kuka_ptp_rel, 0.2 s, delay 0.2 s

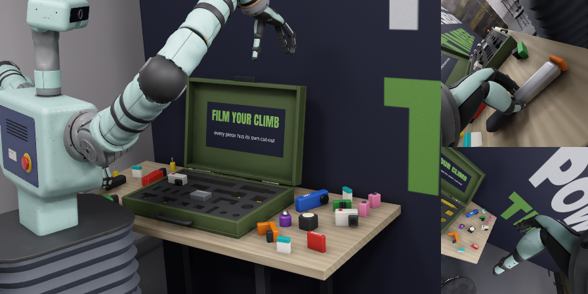R joints 22 121 20 86 150 -107 46, 376 -444 526, 0 0 -100, 100 0 0, 81, tips 13 -10 103, 18 89 104, 3 90 105. L joints 54 100 -92 113 152 -36 -86, 312 370 28, 0 0 -100, -26 97 0, 23, tips 13 -21 104, 18 -57 105, 4 -58 105. Torso joints 283. Base. Camera -648 -1624 780, 57 77 -29, 79 -61 -6

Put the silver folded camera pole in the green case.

R: PTP_REL {A1 0.08, A2 -0.06, A3 -0.02, A4 0.02, A5 -0.01, A6 -0.08, A7 0.05}
L: PTP_REL {A1 1.09, A2 1.56, A3 0.48, A4 1.36, A5 -0.61, A6 -0.89, A7 2.53}
L: GRIP(8.8)
